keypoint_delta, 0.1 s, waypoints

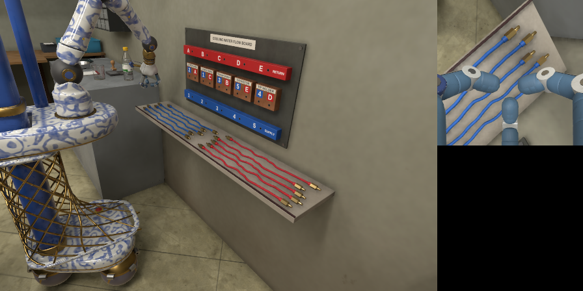R -376 387 1447, -18 92 35, 48 -23 85, 21, tips 0 -20 132, 15 9 131, -15 9 131. Base. Camera 1314, 2 46 89, 100 -4 0

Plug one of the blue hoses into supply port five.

R493542505499501497503498505t500500501i502501501m498501501
